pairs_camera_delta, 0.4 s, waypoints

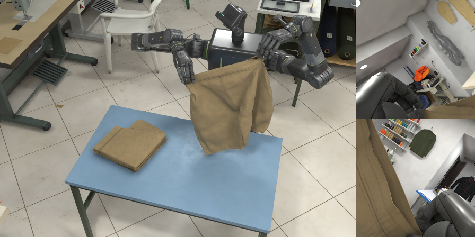R 56 -167 1743, 22 93 28, 19 24 -95, 0, tips 16 39 124, 22 52 126, 3 47 125, -12 47 122, -28 86 110. L 337 -259 1601, -53 82 21, 57 17 80, 0, tips 18 -49 121, 21 -62 126, 4 -54 125, -12 -51 122, -28 -53 109. Base. Camera 1565, -1 -72 -70

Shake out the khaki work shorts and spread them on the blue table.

R: position x=-15 y=-34 z=-15 rotation rx=-4.2 ry=+6.0 rz=+10.4 thumb thumb_x=+6 thumb_y=+42 thumb_z=-26 index index_x=-4 index_y=-27 index_z=-15 middle middle_x=+3 middle_y=-13 middle_z=-8 ring ring_x=+0 ring_y=+1 ring_z=+0 little little_x=+0 little_y=+1 little_z=-1 | L: position x=+6 y=+20 z=+7 rotation rx=+0.7 ry=-7.7 rz=-8.5 grip=+1 thumb thumb_x=+3 thumb_y=-31 thumb_z=-21 index index_x=-1 index_y=+29 index_z=-13 middle middle_x=+1 middle_y=+10 middle_z=-6 ring ring_x=+0 ring_y=+0 ring_z=+0 little little_x=+0 little_y=+0 little_z=+0
